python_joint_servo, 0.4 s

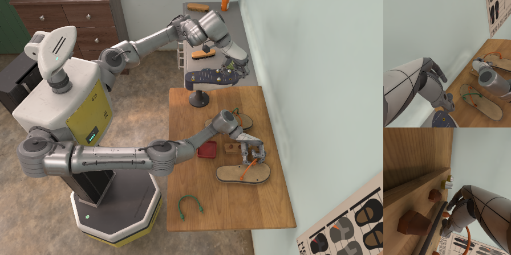R joints 86 -6 -100 50 31 -79 44, 768 131 31, 42 -74 -53, 87 50 -1, 14, tips 16 29 122, 18 72 124, 7 47 79, -11 43 70. L joints 56 74 -20 125 74 -98 54, 590 343 296, 0 0 -100, -100 0 0, 20, tips 15 -25 122, 17 -75 124, 7 -47 80, -10 -44 71. Torso joints 655. Base. Camera 690 -472 1063, -19 55 -81, 95 32 0
right.servo_j([1.496, -0.097, -1.745, 0.873, 0.540, -1.384, 0.760])
right.gripper.move(0.014)
right.move_thumb(0.016, 0.029, 0.122)
right.move_index(0.018, 0.072, 0.124)
right.move_middle(0.007, 0.047, 0.079)
right.move_ring(-0.011, 0.043, 0.070)
left.servo_j([0.969, 1.293, -0.351, 2.177, 1.285, -1.713, 0.948])
left.gripper.move(0.020)
left.move_thumb(0.015, -0.025, 0.122)
left.move_index(0.017, -0.075, 0.124)
left.move_middle(0.007, -0.047, 0.080)
left.move_ring(-0.010, -0.044, 0.071)
torso.move(0.655)
base.move(0.000, 0.000, 0.000)

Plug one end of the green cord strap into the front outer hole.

right.gripper.move(0.013)
right.move_thumb(0.016, 0.030, 0.122)
right.move_middle(0.007, 0.047, 0.080)
left.gripper.move(0.012)
left.move_thumb(0.016, -0.029, 0.122)
left.move_index(0.018, -0.068, 0.123)
